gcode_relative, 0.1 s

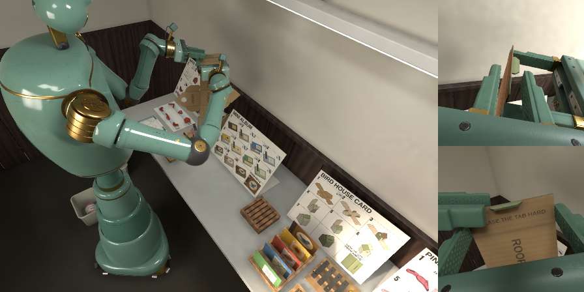R 533 41 1424, 26 97 1, 97 -26 1, 97. L 504 58 1449, 95 -25 -21, -26 -97 -1, 25. Base. Camera 59 -878 1981, 36 59 -72, 89 -46 6

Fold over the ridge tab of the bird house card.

T1 G91 G1 X0.0 Y0.0 Z0.0 A0.0 B0.0 C0.0 S86.5
